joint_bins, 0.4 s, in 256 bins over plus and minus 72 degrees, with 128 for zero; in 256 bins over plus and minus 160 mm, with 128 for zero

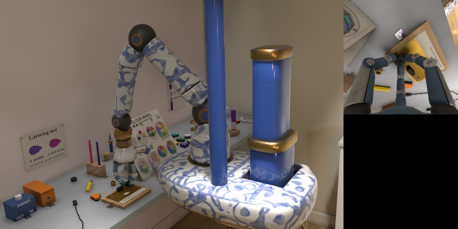R joints -19 35 -4 130 8 16 -103, 389 93 40, 0 0 -100, -37 93 0, 23, tips 0 -21 147, 17 10 146, -16 9 147. Torso joints 467. Base. Camera -543 996 644, 59 -77 -26, -80 -59 -6

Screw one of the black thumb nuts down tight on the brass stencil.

111 130 110 128 162 131 175 7 128 133 125 122 124 125 136 123 123 128 128 128 128
